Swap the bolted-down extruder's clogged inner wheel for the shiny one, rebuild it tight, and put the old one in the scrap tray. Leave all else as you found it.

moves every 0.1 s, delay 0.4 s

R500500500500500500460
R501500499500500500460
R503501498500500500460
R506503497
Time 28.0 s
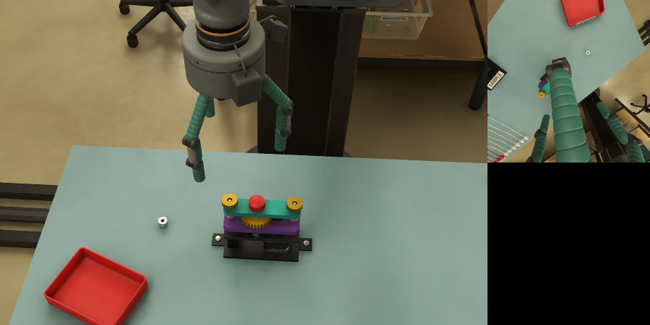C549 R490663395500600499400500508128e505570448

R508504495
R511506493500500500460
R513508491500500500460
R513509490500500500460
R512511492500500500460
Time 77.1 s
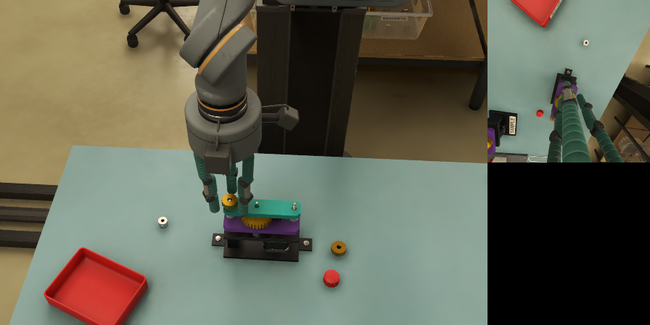C549 R489687389500600500434501575035e504580435

R500500500500553501500
R501501500500553501500
R501501500500554500500
R500500500500551500500
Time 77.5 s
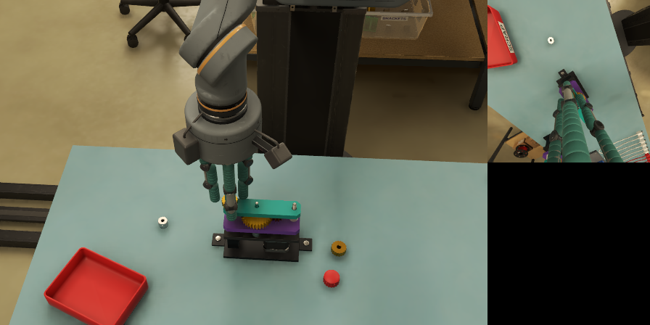C549 R489687389501600500510500600035e506580435

R499499500501531501500
R500500500
R501500500500501500500
R500500500
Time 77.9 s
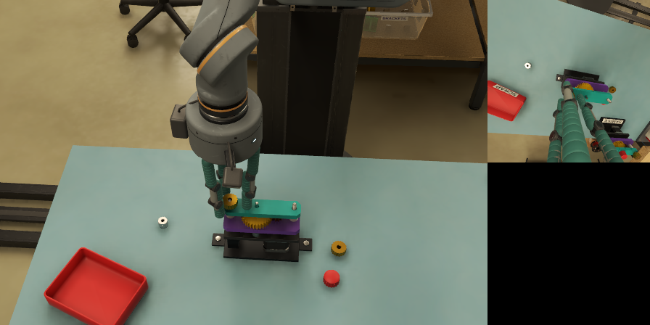C549 R489687389500600500578500563035e508581434

hold
hold
hold
R500500500500498500485
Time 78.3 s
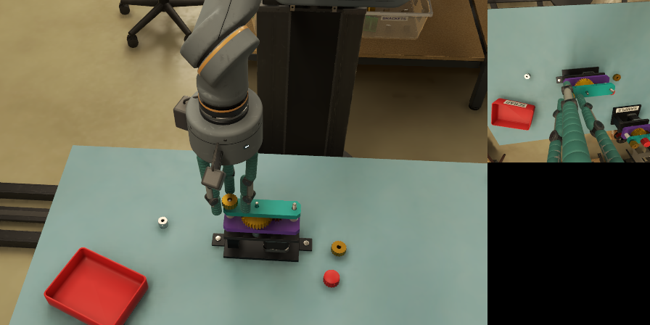C549 R489687389500600500583500555035e509581434

R500500500500493500500
R500500500500475500500
R500500500500456500500
R501500501500447500500
R500500501500445499500
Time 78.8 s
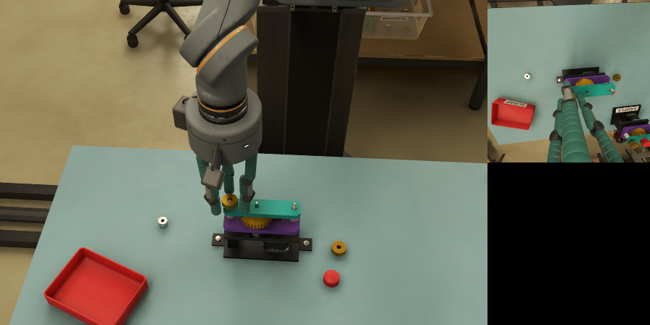C549 R489687389500600500583500556035e509581434

R500500501500446499495
R500500501500446499500
R500500501500445500500
R500500501500445500500
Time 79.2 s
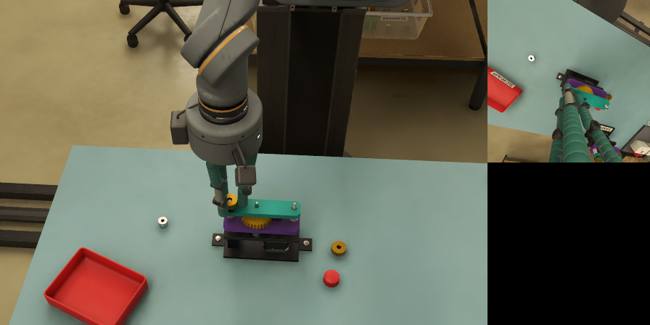C549 R489687389499600500531500595024e507580434

R500500501500446500500
R500500501501446499500
R500500501501446499500
R500500500500446500500
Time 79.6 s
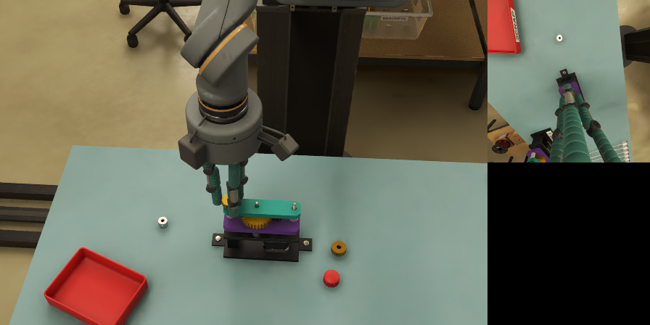C549 R489687389500600500460500592024e506580435

R500500500500446500500
R500500500500445500500
R500501500500445500500
R500501500500446499500
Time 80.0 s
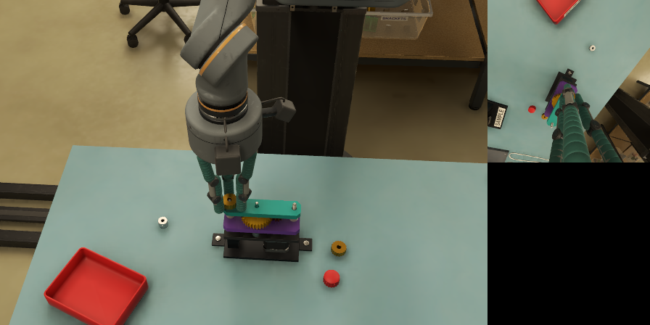C549 R489687389500600500403500524024e503580435

R500501500500445499500
R500501500500445500500
R500501500500446500500
R500501500500446500500
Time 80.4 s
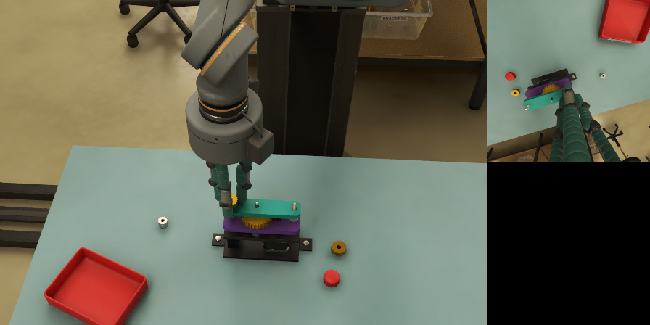C549 R489687389500600500416500446024e501580436

R500500500500446500500
R500500501500446500500
R500499501500446500500
R500499501500449500500
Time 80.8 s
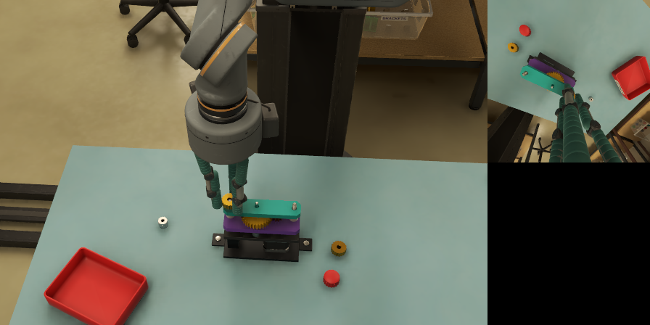C549 R489687389500600500482500402024e500580437

R500499501500468500500
R500499501500489500500
hold
hold
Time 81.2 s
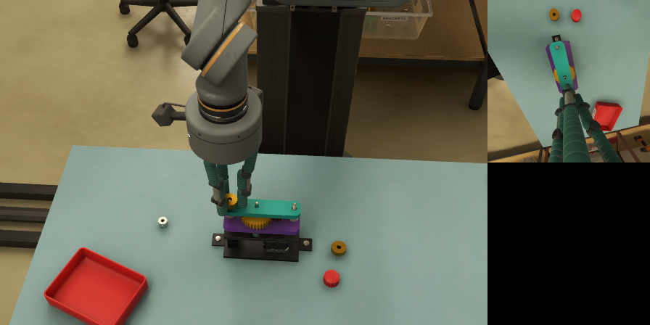C549 R489687389500600500559500419024e499581438

R500499501500503500511
R500499501500508500500
R500499501500526500500
R500499499500545500500
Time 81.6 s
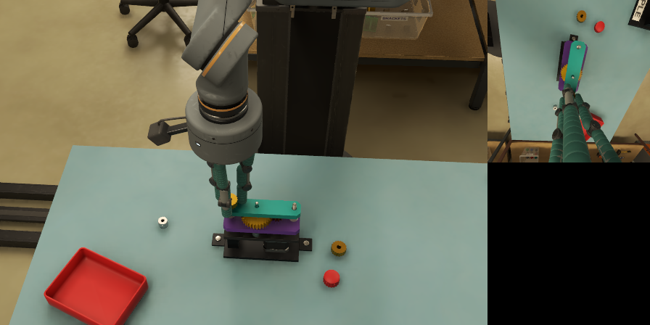C549 R489687389500600500574500432024e498581438

R500500499500553500500
R500500499500554500500
R500500500500555500500
R500500501500555500500
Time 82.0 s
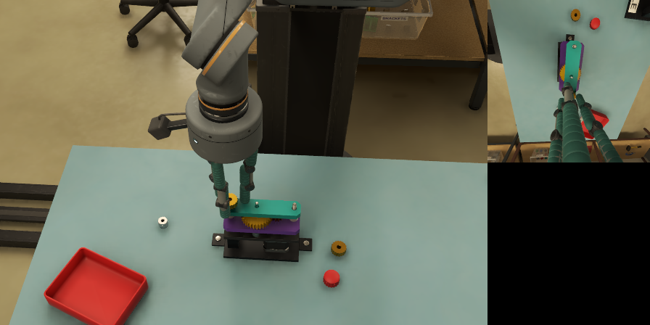C549 R489687390500600500552500415035e499580437

R500501500501554500500
R501500500501554500500
R500500500500554501500
R500500500500555501500
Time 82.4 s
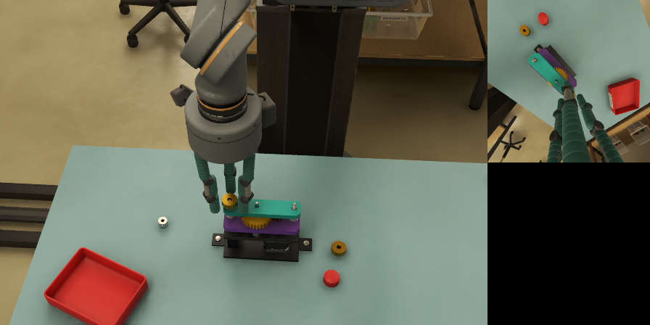C549 R489687389500600500474500403035e500580437

R500500500500555500500
R500500500500554500500
R500500500500554501500
R500500500500554501500
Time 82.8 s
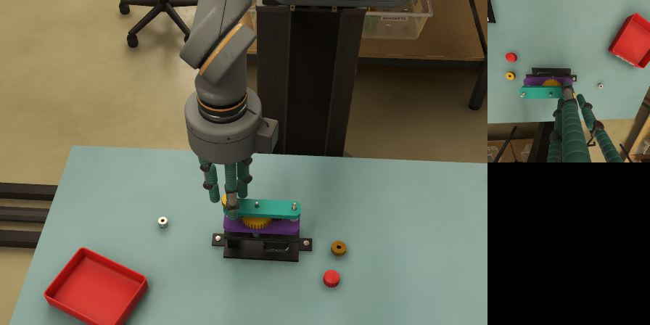C549 R489687389500600500411500454035e502580436

R500500500500554500500
R500501500500554500500
R500501500500555501500
R500500499500554501500
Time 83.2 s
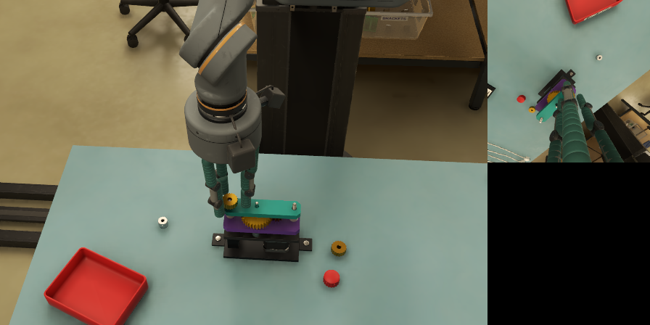C549 R489687389500600500406500533035e504579435

R500499499500554500500
R500500500500554500500
R500501501500554500500
R501500500500554501500
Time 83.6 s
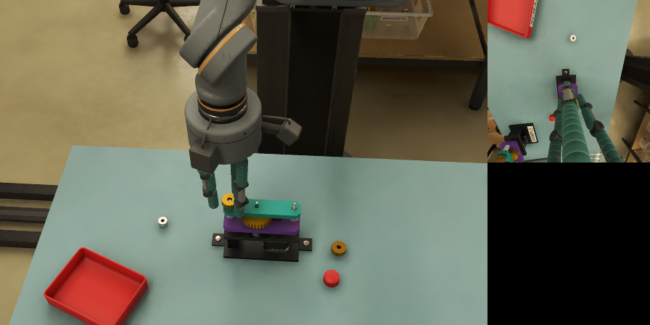C549 R489687389500600500460500592035e506580435

R501500500501555501500
R500500500501550500500
R499500500500532500500
hold
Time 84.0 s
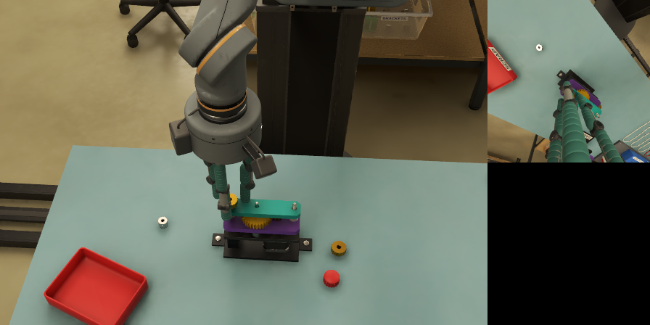C549 R489687389500600500530500595035e507580434

hold
hold
R500500500500498500485
R500500500500493500500
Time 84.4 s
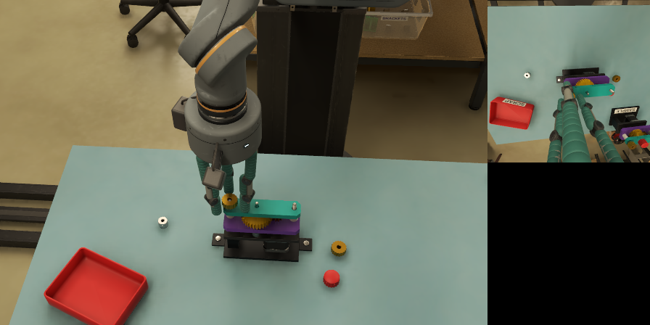C549 R489687389501600500584500554035e509581434

R500500500500474500500
R500500500500456500500
R500500501500447500500
R500500501500445500500
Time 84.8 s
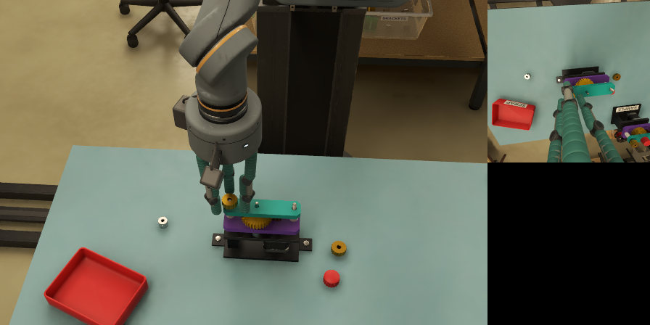C549 R489687389500600500583500556030e509581434

R500500501500446500495
R500500501500446499500
R500500500500445499500
R500500500500445499500
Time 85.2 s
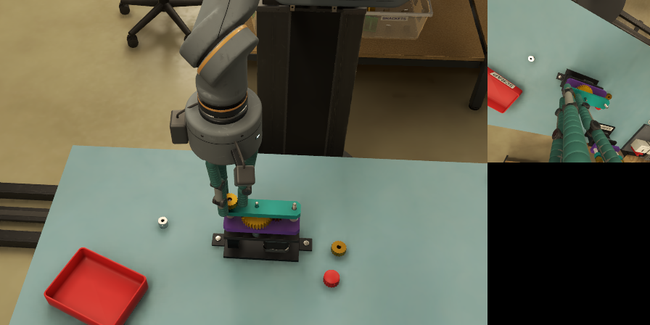C549 R489687389500600500532500595024e507580434

R500500500500446500500
R500500500500446500500
R500500500500446499500
R500500500500446499500
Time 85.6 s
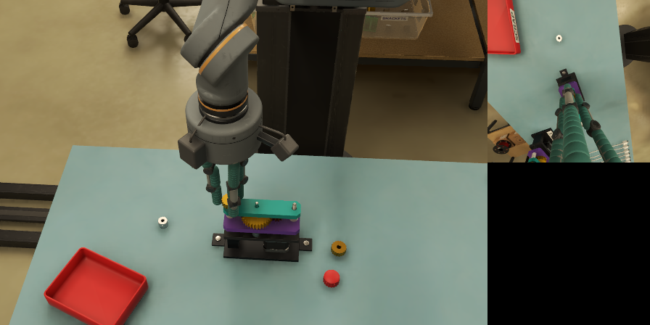C549 R489687389500600500452500588024e505580435

R500500500500446500500
R500500500500445500500
R500500500500446500500
R500500500500445500500
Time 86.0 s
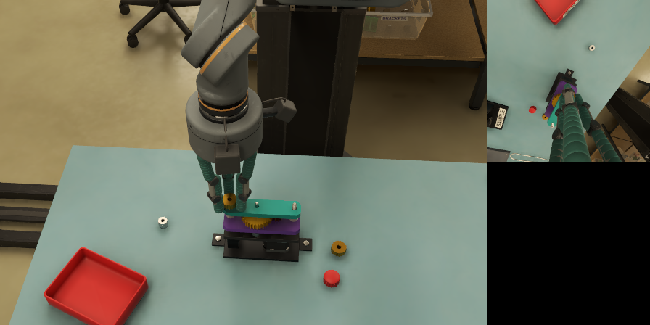C549 R489687389500600500406500535024e504580435

R500501500500445500500
R500501500500446500500
R500501501500446500500
R500501501500445500500
